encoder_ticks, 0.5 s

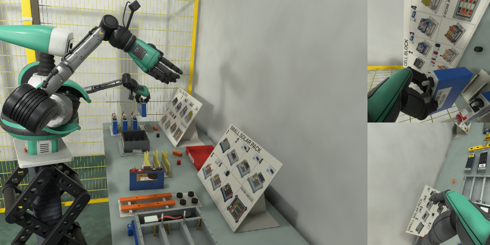R joints 70 120 -13 128 96 -83 144, 335 -405 569, 90 24 -36, 8 -91 -41, 96, tips 15 -12 123, 21 106 124, 4 106 125, -13 107 122, -28 104 102. L joints 51 50 -39 98 22 -77 0, 606 369 214, 19 63 -75, -96 29 0, 21, tips 18 -27 124, 24 -64 125, 6 -63 126, -10 -42 56, -22 -42 51. Torso joints 324. Base. Camera -161 -1240 700, 53 78 -33, 84 -54 7
2845,3414,1903,3508,3138,1099,3683,96,15,-12,123,21,106,124,4,106,125,-13,107,122,-28,104,102,2633,2620,1599,3167,2303,1175,2043,21,18,-27,124,24,-64,125,6,-63,126,-10,-42,56,-22,-42,51,324,0,0,2048

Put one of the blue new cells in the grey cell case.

2850,3416,1897,3510,3138,1100,3682,96,15,-12,123,21,106,124,4,106,125,-13,107,122,-28,104,102,2604,2591,1569,3452,2246,911,2175,6,16,-55,114,22,-49,120,6,-49,119,-10,-42,56,-21,-42,51,324,0,0,2048
